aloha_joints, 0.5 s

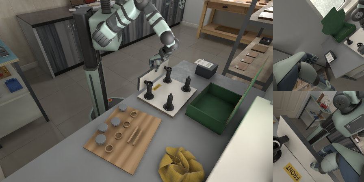R joints 133 -3 -34 98 -67 -64 -122, 386 -270 139, 2 -6 -100, -85 53 -5, 12, tips 13 25 105, 17 50 105, 3 50 105, -10 48 102. L joints 159 15 57 86 53 -39 -32, 491 43 423, 0 1 -100, -91 41 1, 81, tips 13 10 103, 18 -89 104, 3 -89 105, -11 -90 102. Torso joints 724. Base. Camera 358 -1107 669, -7 76 -65, 100 9 0
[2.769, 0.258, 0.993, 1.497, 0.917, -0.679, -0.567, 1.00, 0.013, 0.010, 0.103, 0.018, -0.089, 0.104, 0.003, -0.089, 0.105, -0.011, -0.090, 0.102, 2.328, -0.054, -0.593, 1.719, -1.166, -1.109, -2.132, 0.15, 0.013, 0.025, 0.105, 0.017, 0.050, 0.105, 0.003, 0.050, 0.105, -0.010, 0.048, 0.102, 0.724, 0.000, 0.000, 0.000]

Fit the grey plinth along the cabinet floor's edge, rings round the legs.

[2.769, 0.259, 0.994, 1.498, 0.917, -0.678, -0.566, 1.00, 0.013, 0.010, 0.103, 0.018, -0.089, 0.104, 0.003, -0.089, 0.105, -0.011, -0.090, 0.102, 2.301, -0.070, -0.603, 1.728, -1.152, -1.073, -2.162, 0.00, 0.011, 0.034, 0.102, 0.017, 0.044, 0.103, 0.003, 0.048, 0.104, -0.010, 0.046, 0.102, 0.724, 0.000, 0.000, 0.000]
